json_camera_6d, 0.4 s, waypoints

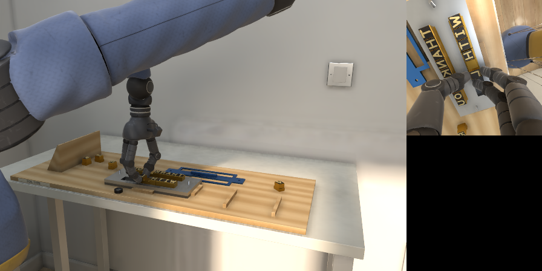R -189 115 1087, -2 98 21, -68 14 -72, 10, tips 0 -18 176, 15 21 179, -15 7 176. Base. Camera 447, 1 -97 -26
{"arm": {"position": [-0.189, 0.115, 1.087], "rotation": [0.728, 0.161, -0.666, -0.685, 0.136, -0.716], "gripper": 0.010, "thumb": [0.000, -0.018, 0.176], "index": [0.015, 0.021, 0.179], "middle": [-0.015, 0.007, 0.176]}, "base": [0.000, 0.000, 0.000]}

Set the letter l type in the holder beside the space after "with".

{"arm": {"position": [-0.191, 0.091, 1.081], "rotation": [0.728, 0.161, -0.666, -0.685, 0.135, -0.716], "gripper": 0.028, "thumb": [0.000, -0.028, 0.176], "index": [0.015, 0.029, 0.178], "middle": [-0.015, 0.025, 0.177]}, "base": [0.000, 0.000, 0.000]}
